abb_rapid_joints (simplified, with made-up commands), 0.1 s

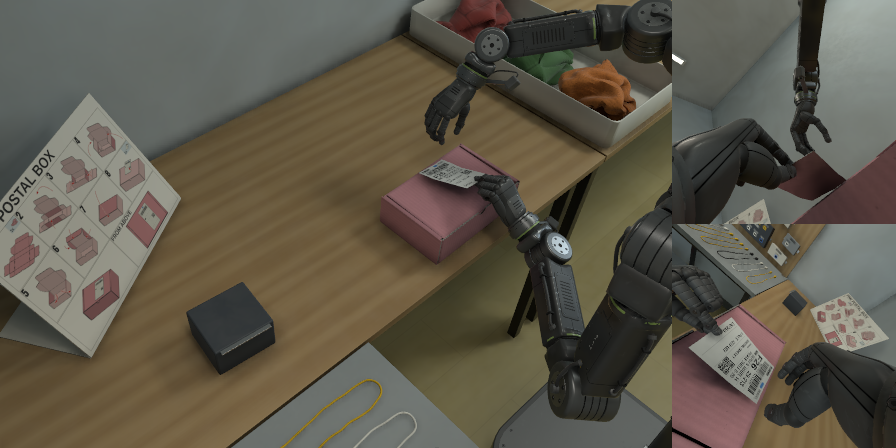R joints 96 11 -111 58 137 -51 -56, 595 36 153, 0 0 -100, 7 100 0, 35, tips 13 16 105, 18 63 106, 3 63 105, -10 64 102, -23 65 92. L joints -6 15 -40 111 73 45 -76, 477 69 123, 97 2 -26, -26 0 -97, 0, tips 13 -34 104, 14 -42 105, 5 -37 55, -9 -35 48, -18 -34 44. Torso joints 695. Base. Camera -66 941 1076, 50 -45 -74, -66 -75 1
T_ROB_R: MoveAbsJ [95.6,10.7,-111.4,58.3,136.6,-50.7,-56.3], v10, fine, tool0;
T_ROB_R: g_MoveTo 34.5;
T_ROB_R: Set_thumb [12.8,15.9,104.7];
T_ROB_R: Set_index [17.7,63.1,105.5];
T_ROB_R: Set_middle [3.2,63.0,105.1];
T_ROB_R: Set_ring [-10.3,64.2,102.4];
T_ROB_R: Set_little [-23.1,65.3,91.6];
T_ROB_L: MoveAbsJ [-5.7,15.5,-40.1,110.6,72.6,45.1,-76.2], v10, fine, tool0;
T_ROB_L: g_MoveTo 0.0;
T_ROB_L: Set_thumb [12.9,-33.8,104.2];
T_ROB_L: Set_index [14.0,-42.5,105.3];
T_ROB_L: Set_middle [5.0,-37.0,54.7];
T_ROB_L: Set_ring [-8.9,-35.2,47.9];
T_ROB_L: Set_little [-18.3,-34.2,43.7];
Set_torso [695.3];
Set_base [0.0,0.0,0.0];

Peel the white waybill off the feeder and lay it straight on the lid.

T_ROB_R: MoveAbsJ [95.6,10.7,-111.5,58.5,136.6,-50.4,-56.1], v10, fine, tool0;
T_ROB_R: g_MoveTo 35.1;
T_ROB_R: Set_thumb [12.9,15.6,104.7];
T_ROB_R: Set_index [17.7,62.7,105.6];
T_ROB_R: Set_middle [3.2,63.2,105.5];
T_ROB_R: Set_ring [-10.3,64.0,102.4];
T_ROB_R: Set_little [-23.0,65.7,91.5];
T_ROB_L: MoveAbsJ [-6.1,16.0,-40.6,109.9,71.5,46.1,-74.8], v30, fine, tool0;
T_ROB_L: Set_thumb [14.0,-40.6,101.9];
T_ROB_L: Set_index [15.0,-35.7,103.2];
T_ROB_L: Set_middle [5.0,-36.9,55.4];
T_ROB_L: Set_ring [-8.6,-34.9,48.1];
T_ROB_L: Set_little [-18.0,-34.2,43.6];
Set_base [0.1,0.1,0.0];
